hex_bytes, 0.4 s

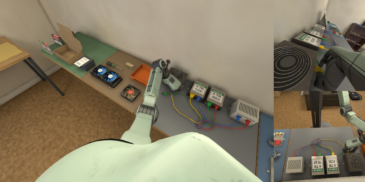R 288 706 547, 19 96 20, 73 0 -68, 8, tips 20 37 129, 24 74 132, 8 54 76, -13 52 67. Base. Head -42 54. Camera 743, 0 80 59, 100 0 0

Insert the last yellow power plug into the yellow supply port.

8098127EF7C6784744FFF800800800800800800800800800800800800800800800800800
